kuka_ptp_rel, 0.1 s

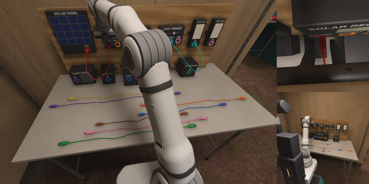R joints -21 29 60 -12 64 24, 724 215 268, 49 0 -87, 0 -100 0, 28. Torso joints 274. Base. Head -8 44. Camera 6 139 550, 71 -10 -70, -14 -99 0

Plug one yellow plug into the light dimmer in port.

PTP_REL {A1 -0.16, A2 -2.01, A3 2.32, A4 -1.58, A5 0.00, A6 3.01}
GRIP(32.6)
